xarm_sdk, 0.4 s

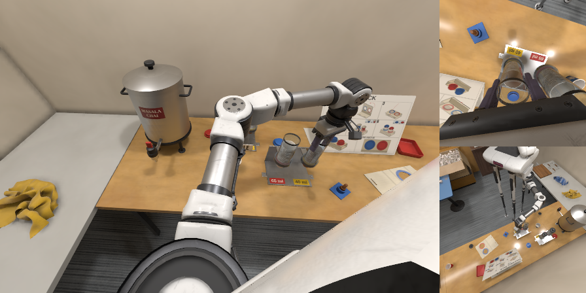R 462 -572 223, 0 0 -100, 4 100 0, 51. Base. Camera 240 -36 704, 60 -30 -74, -45 -89 0
arm.set_servo_cartesian([461.9, -571.9, 222.5, -179.9, -0.3, 177.5])
arm.set_gripper_position(392)
base.move(0.0, 0.0, 0.0)

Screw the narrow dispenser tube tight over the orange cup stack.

arm.set_servo_cartesian([463.7, -570.0, 223.3, -180.4, -0.4, 123.1])
arm.set_gripper_position(355)
